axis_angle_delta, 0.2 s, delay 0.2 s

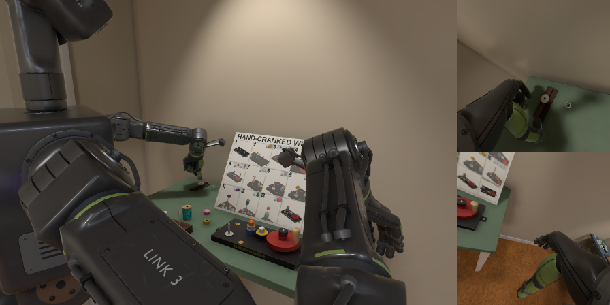R 433 -331 968, -1 0 -100, 100 1 -1, 96, tips 15 -12 123, 21 106 124, 4 106 125, -13 107 122, -28 104 102. L 534 490 851, -1 -1 -100, -22 -98 1, 29, tips 16 -16 107, 16 -78 107, 6 -44 74, -10 -40 66, -21 -39 59. Base. Camera 17 -589 1264, 52 82 -24, 85 -53 -1

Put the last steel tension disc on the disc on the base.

right position: 0.0 0.0 0.0; thumb: 0.0 0.0 0.0; index: 0.0 0.0 0.0; ring: 0.0 0.0 0.0; little: 0.0 0.0 0.0
left position: 2.5 2.3 -2.1; rotation: 0.03 -0.10 0.99 4.0; thumb: 0.0 0.1 0.0; index: 0.0 -0.1 0.0; middle: 0.0 0.0 0.0; ring: 0.0 0.0 0.0; little: 0.0 0.0 0.0
base: 0.0 0.0 0.0
